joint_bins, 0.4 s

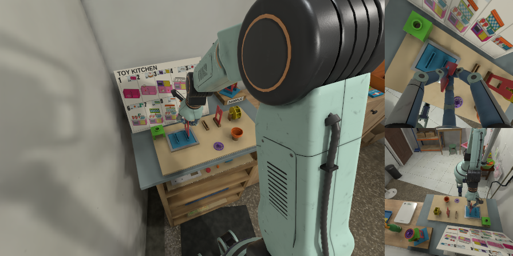R joints 13 11 113 12 25 79, 496 -102 126, 38 -3 -93, -19 -98 -4, 1, tips 0 -10 146, 6 5 146, -6 5 146. Torso joints 235. Camera 42 166 634, 58 -38 -72, -55 -84 0

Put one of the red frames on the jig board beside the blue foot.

127 129 130 129 124 128 0 128 128 128 128 128 128 128 128 128 128
